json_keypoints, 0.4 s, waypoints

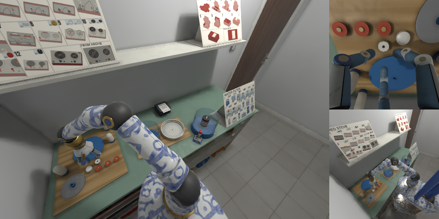R 479 347 951, 1 0 -100, 48 88 1, 40, tips 0 -28 146, 24 14 146, -24 14 147. Base. Camera 11 110 1623, 63 -36 -69, -50 -87 0
{"arm": {"points": [477.9, 346.2, 1071.3, 464.3, 320.5, 951.1, 492.9, 373.0, 951.5], "thumb": [0.0, -28.1, 146.2], "index": [24.3, 13.8, 146.4], "middle": [-24.0, 13.8, 146.6]}, "base": [0.0, 0.0, 0.000]}

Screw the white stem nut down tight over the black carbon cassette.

{"arm": {"points": [478.0, 346.0, 1071.1, 478.3, 315.8, 951.1, 478.5, 376.4, 951.1], "index": [24.5, 13.5, 146.7], "middle": [-23.9, 13.8, 146.7]}, "base": [-0.2, 0.0, 0.000]}
